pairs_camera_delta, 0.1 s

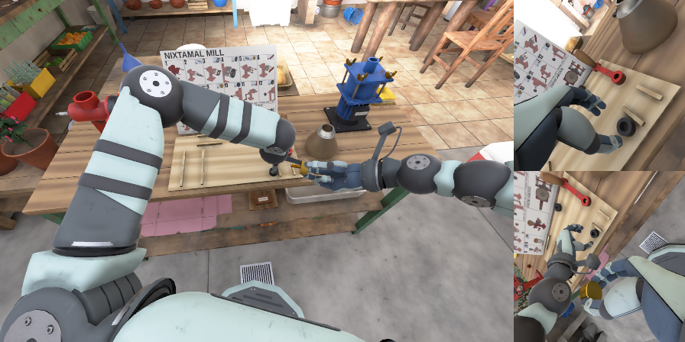R 117 -7 465, -97 -20 12, 5 35 94, 24, tips 13 23 104, 20 60 105, 6 60 105, -8 36 47. L 58 -29 673, 0 57 82, -5 82 -57, 44, tips 12 -11 105, 20 -68 105, 5 -67 106, -9 -34 55. Base. Camera 607, 0 -58 -82

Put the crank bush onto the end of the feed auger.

R: position x=+0 y=+0 z=+0 grip=-15 thumb thumb_x=+1 thumb_y=+16 thumb_z=-5 index index_x=-1 index_y=-9 index_z=-2 middle middle_x=+0 middle_y=-9 middle_z=-3 ring ring_x=+0 ring_y=+0 ring_z=+0 | L: position x=+1 y=+10 z=+13 grip=-1 thumb thumb_x=+0 thumb_y=+0 thumb_z=+0 index index_x=+0 index_y=+0 index_z=+0 middle middle_x=+0 middle_y=+1 middle_z=+0 ring ring_x=+0 ring_y=+0 ring_z=+0 | base forward=+0 left=+0 turn_left=+0.0
